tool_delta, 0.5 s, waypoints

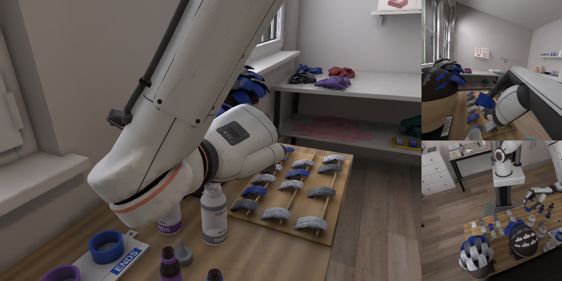R 43 248 504, 11 70 71, 78 -51 37, 18, tips 21 39 176, 22 92 178, 9 64 89, -15 61 79, -31 60 72. Base. Camera 449, -2 39 92, 100 4 0

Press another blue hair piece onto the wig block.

R577480528487522515485t501513497i501488497m500499500r500501500l501500500
